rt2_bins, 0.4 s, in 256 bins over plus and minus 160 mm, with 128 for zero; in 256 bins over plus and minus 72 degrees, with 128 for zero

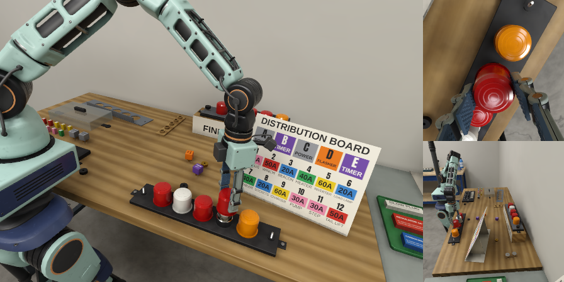R 201 -499 103, 0 0 -100, -75 -66 0, 52. Base. Camera -302 -611 558, 82 29 -49, 37 -93 8

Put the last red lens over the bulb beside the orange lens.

0 127 130 104 128 128 128 170 128 128 128
